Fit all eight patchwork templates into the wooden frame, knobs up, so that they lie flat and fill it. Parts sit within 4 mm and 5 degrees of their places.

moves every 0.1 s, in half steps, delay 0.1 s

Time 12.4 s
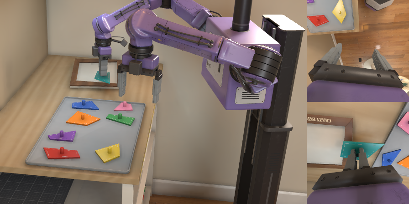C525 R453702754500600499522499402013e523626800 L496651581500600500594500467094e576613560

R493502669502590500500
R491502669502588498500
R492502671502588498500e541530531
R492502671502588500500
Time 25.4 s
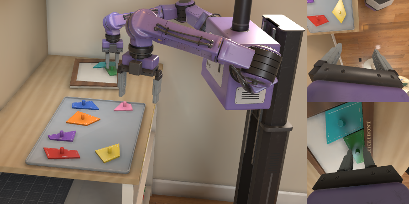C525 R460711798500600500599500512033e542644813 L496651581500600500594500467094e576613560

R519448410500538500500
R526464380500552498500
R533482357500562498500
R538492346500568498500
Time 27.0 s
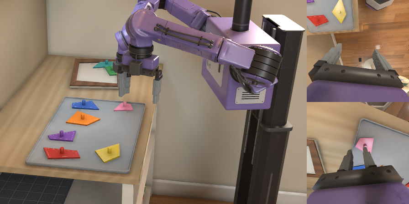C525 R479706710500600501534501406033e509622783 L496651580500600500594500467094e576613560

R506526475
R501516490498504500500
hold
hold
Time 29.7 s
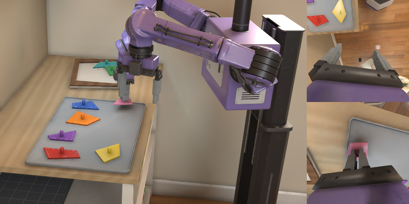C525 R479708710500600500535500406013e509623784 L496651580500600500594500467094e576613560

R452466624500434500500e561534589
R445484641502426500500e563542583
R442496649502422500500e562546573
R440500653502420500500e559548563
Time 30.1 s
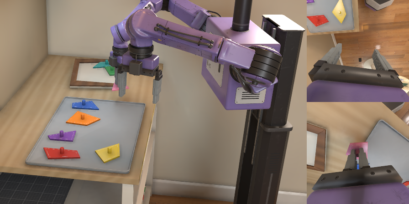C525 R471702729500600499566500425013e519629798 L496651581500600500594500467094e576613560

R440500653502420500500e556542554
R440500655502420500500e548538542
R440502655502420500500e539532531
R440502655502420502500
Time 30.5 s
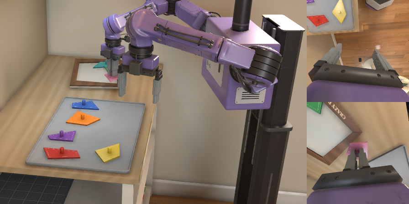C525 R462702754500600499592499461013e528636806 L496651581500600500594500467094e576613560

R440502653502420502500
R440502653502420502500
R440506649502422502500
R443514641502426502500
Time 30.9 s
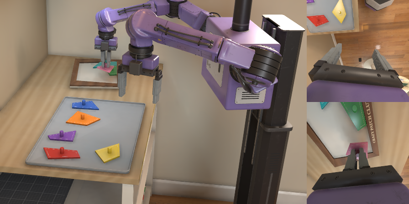C525 R452702779500600499600500505013e530638808 L496651581500600500594500467094e576613560

R451530620502436502500
R463544593502450502500
R477552560502468502500
R486550531
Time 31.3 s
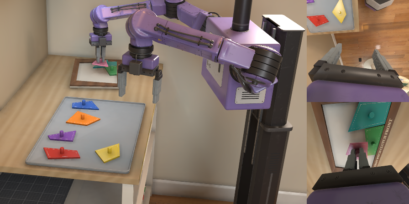C525 R445707797500600499592500538013e527640806 L496651581500600500594500467094e576613560

R495536512
R498520504
R500508502500498500500
hold
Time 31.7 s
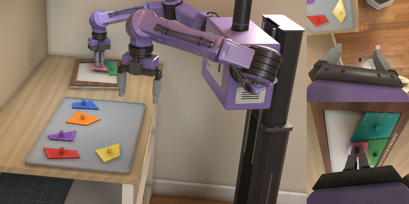C525 R444713800500600500590500543013e526641805 L496651581500600500594500467094e576613560

hold
hold
R498502498
R498504498500502500500
R500508498
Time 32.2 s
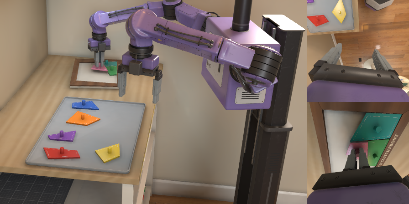C525 R444713800500600500590500543013e526641805 L496651581500600500594500467094e576613560

R500512498
R500512500
R502510502
R502508504
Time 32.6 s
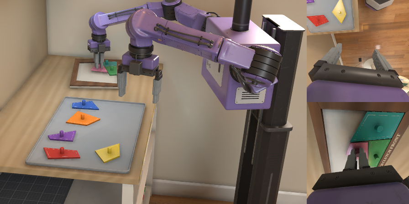C525 R444715800500600500591500543013e525641805 L496651581500600500594500467094e576613560

R502506504
hold
hold
hold
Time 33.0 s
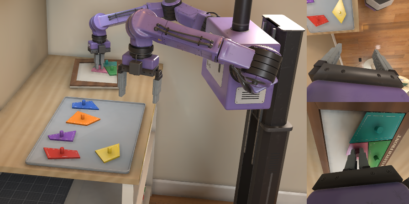C525 R444716800500600500591500542013e525641805 L496651581500600500594500467094e576613560

R502500500500500500520
hold
hold
hold
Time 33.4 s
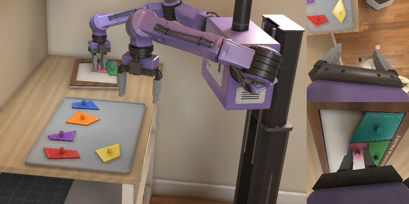C525 R444716800500600500591500542033e526641805 L496651581500600500594500467094e576613560

R500496500
R500480498
R499462492
R500446470e506494504
R499440442500502500500
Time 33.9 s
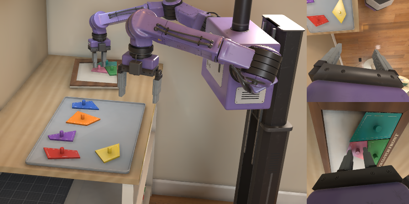C525 R444711799500600500591500542033e526640805 L496651581500600500594500467094e576613560

R498450404
R498466372500504500500
R498482348
R501492337500504500500
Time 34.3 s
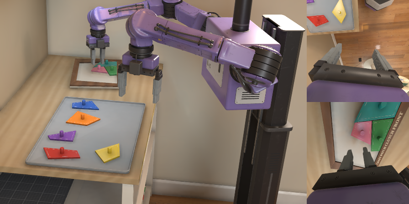C525 R443705781500600500591500541033e524638803 L496651581500600500594500467094e576613560

R501496333500504500500e448480454
R501500331500506498500e443482444
R501502331e439484435
R498500330498504500500e436482425
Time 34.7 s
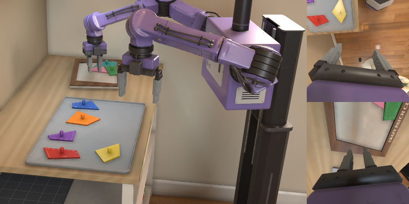C525 R443704754500600501592500538033e514634795 L496651581500600500594500467094e576613560

R501500331498504500500e437482417
R501500331498506500500e438484407
R501500331e442484396
R498500330500506500500e445492386
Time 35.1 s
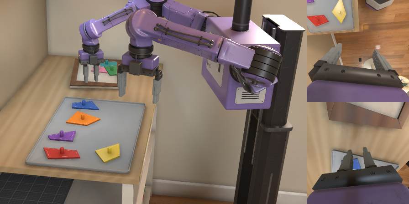C525 R443704726500600500593500536033e504631780 L496651581500600500594500467094e576613560

R498500330
R499500332498504502500
R501500335498504502500
R499500342498504502500e476512370
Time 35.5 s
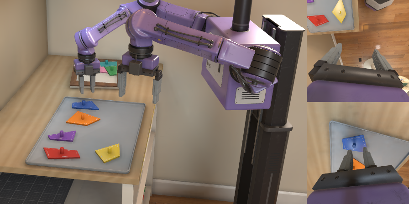C525 R442704698500600500594500533033e496630759 L496651580500600500594500467094e576613560

R501504357498504500500
R498510378498504500500
R499524416
R498530448
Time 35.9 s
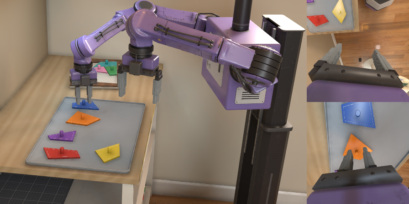C525 R442706677501600500595499531033e494634740 L496651580500600500594500467094e576613560

R498526478
hold
hold
hold
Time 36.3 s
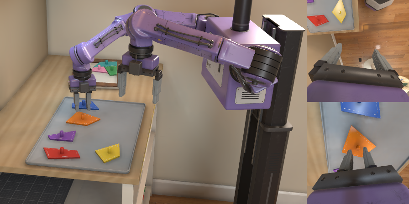C525 R442709674500600500595500531033e494636737 L496651581500600500594500467094e576613560

hold
R500512500
R500526502
R500538502
R500540502
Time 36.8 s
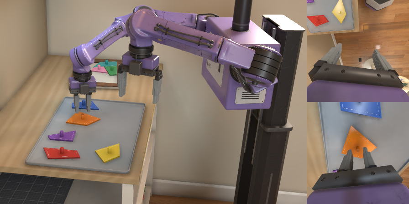C525 R442712674500600500595500531033e494637737 L496651580500600500594500467094e576613560

R500534500
R500524500
R500516500
hold
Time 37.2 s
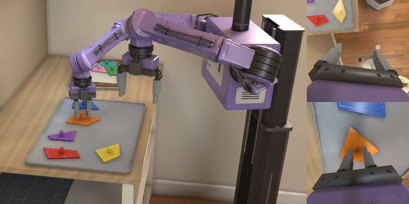C525 R442717674500600500595500531033e494639736 L496651580500600500594500467094e576613560

R500504500
hold
R500500500500500500475
hold
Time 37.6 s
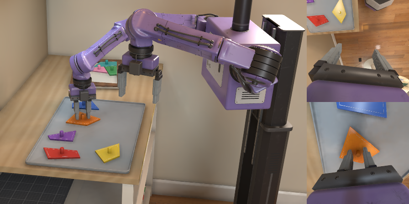C525 R442718674500600500595500531017e494640736 L496651580500600500594500467094e576613560

hold
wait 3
R500482500e500496506
R500464504e499486508
R501440516500504500500e500470524
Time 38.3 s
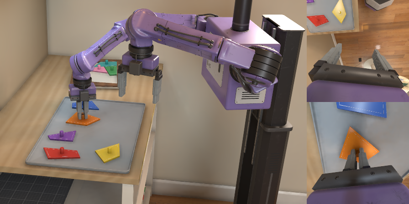C525 R442717674500600500595500531013e494639737 L496651580500600500594500467094e576613560

R505426534500510500500e501456542
R510428569500520500500e506446578
R516440603500530500500e510446604
R519462633500536498500e520452625
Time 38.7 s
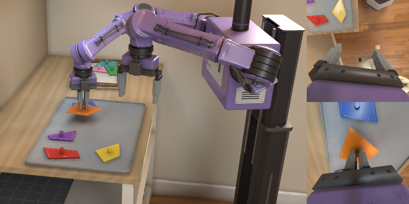C525 R443706681499600500597501525013e495631748 L496651580500600500594500467094e576613560

R522480651500542498500e529462632
R523492659502544498500e537476632
R525498659502544498500
R525500661502544498500
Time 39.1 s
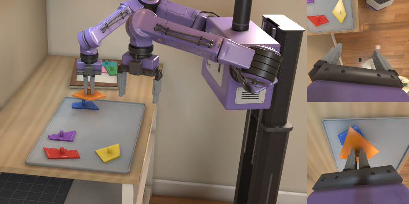C525 R446702705499600500600501502013e500626769 L496651581500600500594500467094e576613560

R525500661500544498500
R525502661500546498500e567506615
R523502661500546498500e573516609
R523502661502546498500e576522600
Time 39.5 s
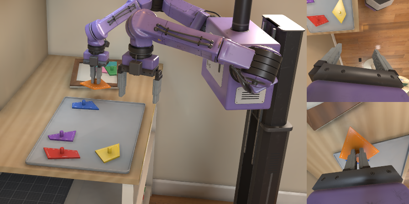C525 R450702730500600499597500477013e511626788 L496651580500600500594500467094e576613560

R523502661502544500500e580528592
R522506655502544500500
R522514647502540500500
R520530623500534498500
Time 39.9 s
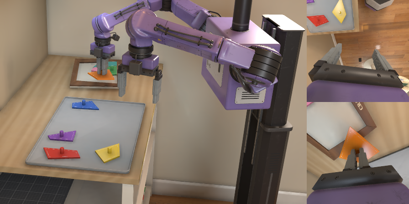C525 R454702756499600500589500454013e524631802 L496651581500600500594500467094e576613560

R516546597500528498500
R509554561
R505552532502510500500
R501534512
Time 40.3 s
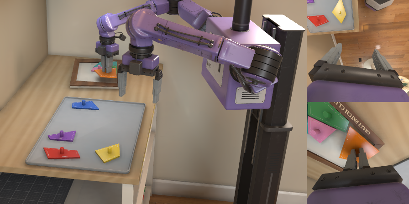C525 R456709771500600499581499442013e529635807 L496651581500600500594500467094e576613560

hold
hold
hold
hold
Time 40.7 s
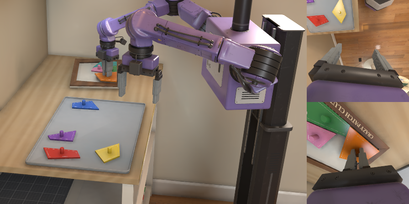C525 R456713772500600500580500441013e529635807 L496651581500600500594500467094e576613560

R502504500
R502508502
R502512502
R502514502
R502512500
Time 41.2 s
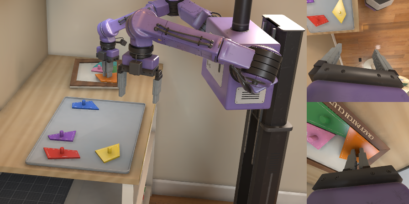C525 R456714772500600500580500441013e529636807 L496651581500600500594500467094e576613560

R500510500
R502510500
R500510500
hold
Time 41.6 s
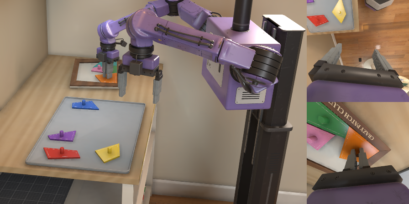C525 R457715772500600501580501441013e529636806 L496651580500600500594500467094e576613560

hold
hold
R500498500492500503500
R498488498488502505500
hold
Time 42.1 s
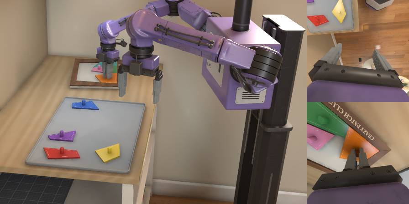C525 R456715772499600498580500440013e530636807 L496652580500600500594500467094e576613560

hold
R500500500498502500500
R500508500
R500512500
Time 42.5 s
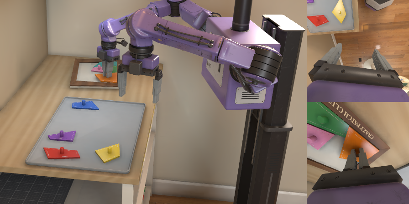C525 R456714772498600496580499440013e531637808 L496651580500600500594500467094e576613560

R500512500
R502508500
hold
R502502500
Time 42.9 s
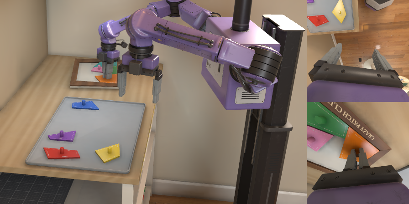C525 R456716772498600495579499439013e531637808 L496651581500600500594500467094e576613560

hold
hold
R500502500500500500519
hold
hold
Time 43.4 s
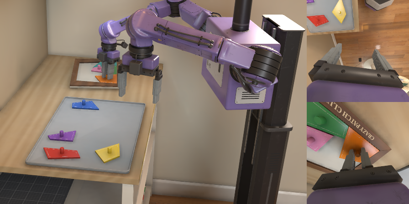C525 R456716772497600495580499439032e531637808 L496651581500600500594500467094e576613560

hold
R500490500
R500474500500498500500
R498458494500490500500
R493450489500476500500
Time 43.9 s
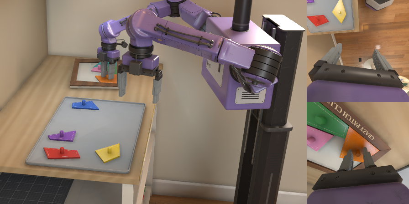C525 R456714772497600495580499440032e532637808 L496651581500600500594500467094e576613560

R484450479502458500500e485488489
R478456472502442500500
R471466464502426500500
R469476458502414498500
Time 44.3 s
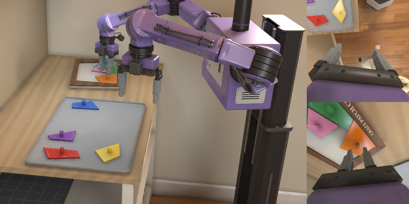C525 R454706768499600496592500460032e528634806 L496651581500600500594500467094e576613560

R464484455504406500500
R464490453504402500500
R462494453502400502500e453494460
R462498453502400502500e457500461
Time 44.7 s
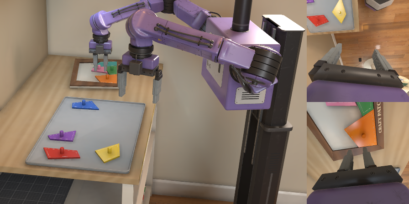C525 R448703761501600498599499512032e520631799 L496651581500600500594500467094e576613560

R462500453502402502500e457510461
R462502455502402504500e461510463
R464502457502408504500
R469502462500418504500
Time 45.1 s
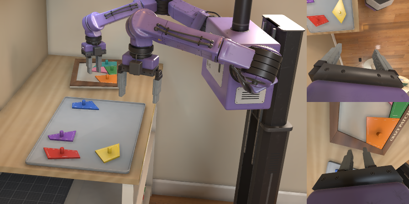C525 R442703754501600499578499563032e513633793 L496651581500600500594500467094e576613560

R475504468500436502500
R482508477500452502500
R489508487500470502500
hold
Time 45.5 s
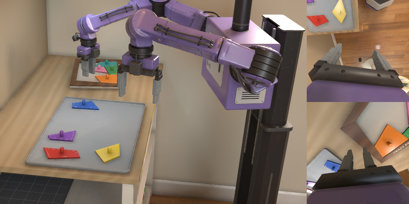C525 R438704749500600500550500586032e509633789 L496651580500600500594500467094e576613560

R498502498
hold
hold
hold
B500500507
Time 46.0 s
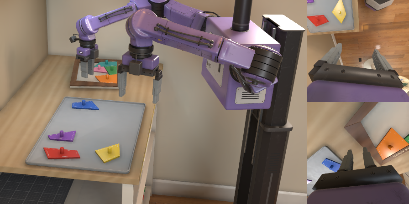C525 R437705748500600500547500588032e509634789 L496651581500600500594500467094e576613560

B501500518
R500500498 L502500498 B502500533
B503500545
R500500494 B503500556
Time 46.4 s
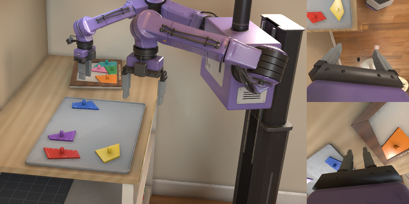C525 R433705738500600500541500591032e500634781 L503651575500600500596500473094e586613558

B503500565
L504500498 B504500571
R502498498500498500500 B504500575
B504500577
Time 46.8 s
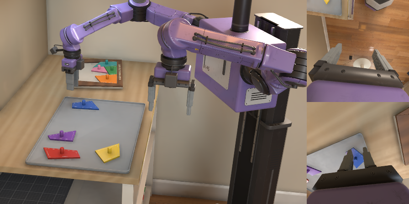C525 R425705705500600500523500597032e482634759 L525651558500600500600500492094e611613559

R500500498 B504500578
B504500575
B504500569
B503500561
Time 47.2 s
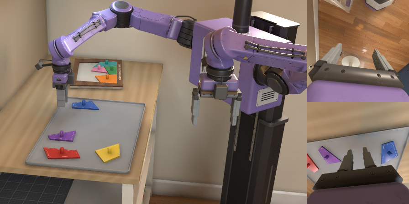C525 R424705666500600500499500600032e467634732 L554652545500600500599500515094e637613565

B503500552
L498498504 B502500540
R498500503 L496498503 B502500528
R498500503 B501500514
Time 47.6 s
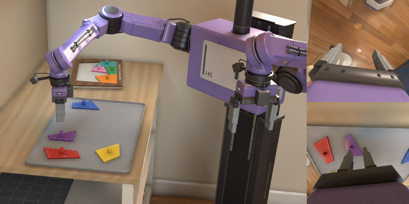C525 R427705642500600500485500599032e462634716 L574651541500600500596500528094e651613571

R497500505500502500500 L494498501
hold
hold
hold
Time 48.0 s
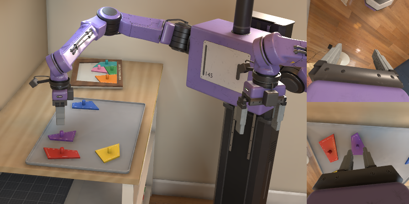C525 R428705640500600500484500599032e461633715 L575651541500600500595500530094e651613572

hold
E497499
E480496
E451491
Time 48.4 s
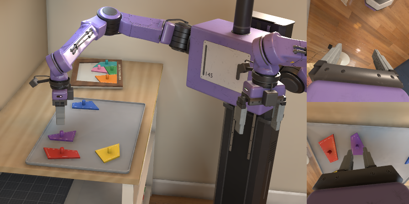C525 R428705640500600500485500599032e461633715 L575651540500600500595500530094e651613572

E416485
E386479
E369476
E367475
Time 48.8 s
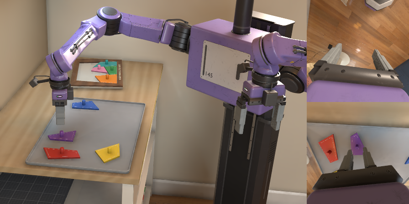C525 R428705640500600500485500599032e461633715 L575651540500600500595500530094e651613572

E380478
E408483
E445490
hold
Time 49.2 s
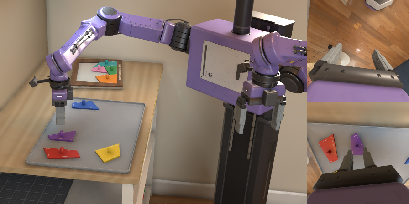C525 R428705640500600500485500599032e461633715 L575651541500600500595500530094e651613572

hold
hold
hold
hold
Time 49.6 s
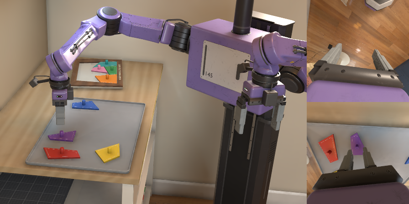C525 R428705640500600500485500599032e461633715 L575651541500600500595500530094e651613572

hold
R503520497
R505540496
R505558496
R503560497
R501552497
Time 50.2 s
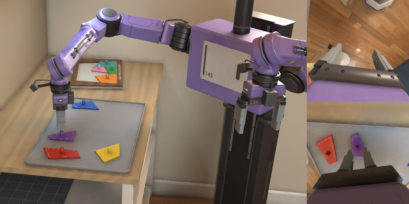C525 R428711639500600500485500599032e461636713 L575651541500600500595500530094e651613572

R500538500
R500524500
R500512500
hold
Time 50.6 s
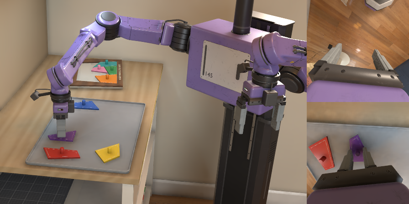C525 R428717639500600500485500599032e461638712 L575651541500600500595500530094e651613572

hold
hold
R500500500500500500476
hold
